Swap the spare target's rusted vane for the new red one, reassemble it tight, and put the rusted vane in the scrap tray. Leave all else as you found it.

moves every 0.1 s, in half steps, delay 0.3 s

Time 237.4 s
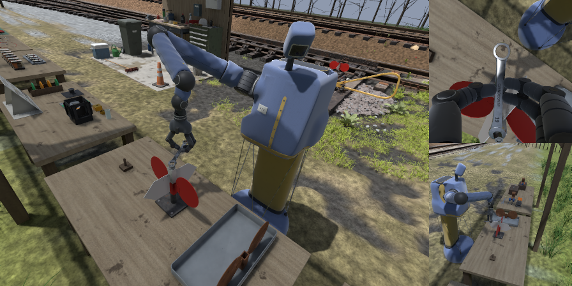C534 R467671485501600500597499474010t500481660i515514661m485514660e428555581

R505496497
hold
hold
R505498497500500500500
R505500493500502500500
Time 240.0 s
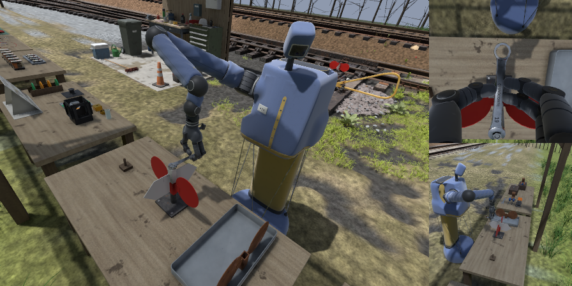C534 R481671472500600500570500428010t500481660i515514661m485514660e431553562

R517496476498520501500
R519494475497522499500
R518494473499522498500
R517496471499522498500
R515496472498522501500e506500477
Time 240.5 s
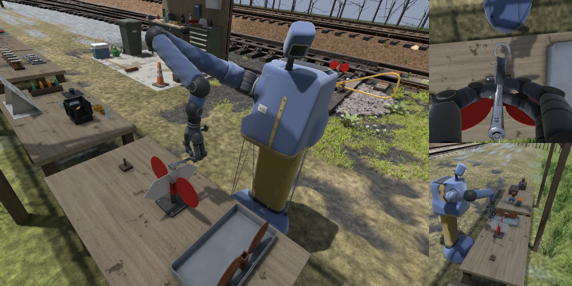C534 R484671469500600500560500420010t500481660i515514661m485514660e432553558

R514496473498520501500e506498481
R511494477500516500500m500490494
R507494483499510498500
hold
R504496494
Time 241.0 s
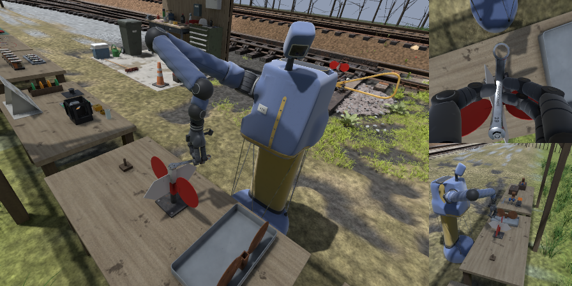C534 R487671464500600500542500409010t500480660i515513661m485513660e433553552

R504496494498498501500
hold
R505494491498500501500
R506494486500506500500e504494494
R508496480500512500500e512482488
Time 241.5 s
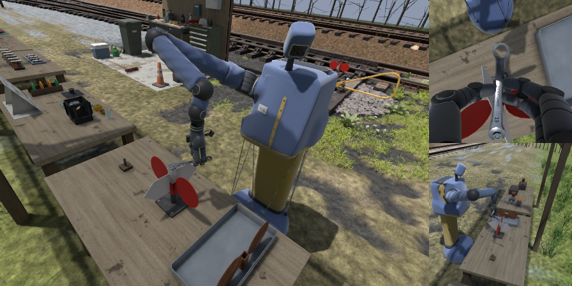C534 R487671463501600500538500407010t500480660i515513661m485513660e433553551

R509496473498518501500e519472484
R510494471497520499500e514482484
R509494469497522499500
R508496467497524499500
R507496465498524501500
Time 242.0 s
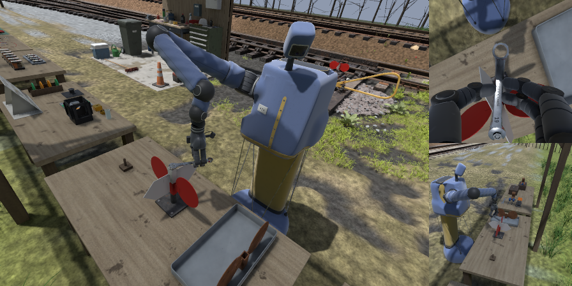C534 R488671460500600500530500405010t500480660i515512661m485513660e436550548

R506494466498522501500
R505494469498520501500t500518488i500492495m500492496
R504496471498518501500t500518489i500491493m500491494
R503496479m500497498
hold
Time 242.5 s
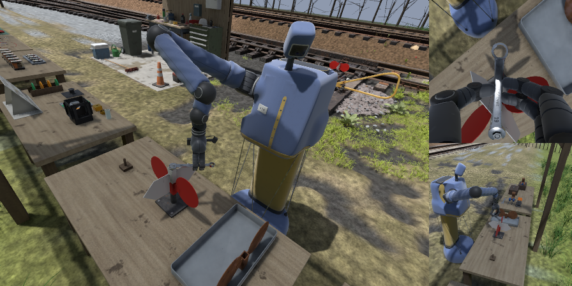C534 R489671454500600500510500400010t500479660i515511660m485512660e438549542

Ri500493495
R503496487499502498500i500499500
hold
hold
hold
